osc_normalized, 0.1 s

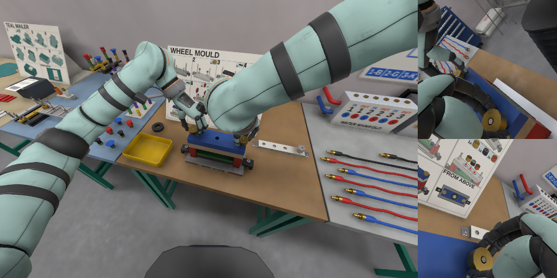R 442 -95 986, -1 0 -100, 64 -77 -1, 27, tips 14 20 104, 20 59 105, 5 59 105. L 483 55 985, 0 0 -100, 43 90 0, 26, tips 16 -20 104, 20 -58 105, 5 -59 106. Base. Head 1 39. Camera 181 2 1302, 64 1 -77, 1 -100 0

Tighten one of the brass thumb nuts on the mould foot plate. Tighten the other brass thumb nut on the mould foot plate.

[-0.004, 0.001, -0.003, 0.000, 0.004, 0.338, 0.23, 0.000, 0.000, 0.000, 0.000, 0.006, 0.000, 0.000, 0.000, 0.000, 0.003, -0.001, -0.003, -0.004, 0.000, 0.337, 0.23, -0.003, 0.010, 0.000, 0.000, 0.000, 0.000, 0.000, 0.000, 0.000, 0.000, 0.000, 0.000, 0.000, 0.000]
